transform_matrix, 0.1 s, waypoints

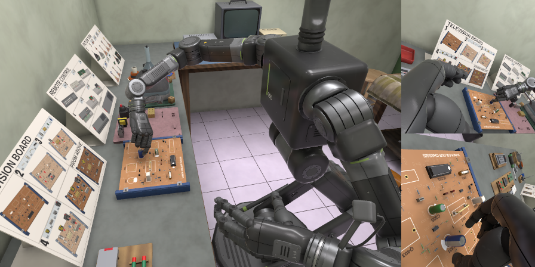R 532 -115 62, 31 18 -93, -44 90 3, 27, tips 15 17 124, 15 75 125, 7 43 71, -10 41 64, -21 40 58. L 277 352 281, 9 -96 -27, -99 -8 -7, 96, tips 15 12 123, 21 -106 124, 4 -106 125, -13 -107 122, -28 -104 102. Base. Camera 414 658 685, -11 -79 -60, -99 15 -1
right matrix: -0.842 -0.442 0.308 0.532 -0.403 0.896 0.184 -0.115 -0.358 0.031 -0.933 0.062; gripper: 0.027; thumb: 0.015 0.017 0.124; index: 0.015 0.075 0.125; middle: 0.007 0.043 0.071; ring: -0.010 0.041 0.064; little: -0.021 0.040 0.058
left matrix: -0.046 -0.995 0.093 0.277 -0.271 -0.077 -0.960 0.352 0.962 -0.069 -0.266 0.281; gripper: 0.096; thumb: 0.015 0.012 0.123; index: 0.021 -0.106 0.124; middle: 0.004 -0.106 0.125; ring: -0.013 -0.107 0.122; little: -0.028 -0.104 0.102
base: 0.000 0.000 0.000

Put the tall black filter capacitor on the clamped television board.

right matrix: -0.847 -0.443 0.295 0.529 -0.408 0.896 0.176 -0.134 -0.342 0.028 -0.939 0.082; gripper: 0.029; thumb: 0.015 0.016 0.124; index: 0.015 0.076 0.125; middle: 0.007 0.043 0.073; ring: -0.010 0.041 0.065; little: -0.021 0.040 0.057
left matrix: -0.046 -0.995 0.093 0.276 -0.271 -0.077 -0.959 0.351 0.961 -0.069 -0.266 0.281
